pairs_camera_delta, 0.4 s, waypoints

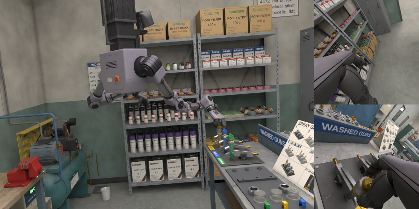R 446 173 1814, 7 99 13, 53 8 -85, 44, tips 15 16 124, 23 75 125, 5 75 125, -12 43 56, -28 40 51. L -115 30 2169, 8 99 13, -76 14 -64, 96, tips 15 12 123, 26 -105 124, 5 -106 125, -16 -106 122, -40 -102 103. Base. Camera 583, -8 -99 -13

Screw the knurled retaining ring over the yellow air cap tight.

R: position x=+0 y=+0 z=+0 rotation rx=-3.8 ry=-46.2 rz=-6.4 grip=+3 thumb thumb_x=+0 thumb_y=+0 thumb_z=+0 index index_x=+0 index_y=+1 index_z=+0 middle middle_x=+0 middle_y=+3 middle_z=+0 ring ring_x=+0 ring_y=-1 ring_z=+5 little little_x=+1 little_y=-2 little_z=+5 | L: position x=+0 y=+0 z=+0 | base forward=+0 left=+0 turn_left=+0.0
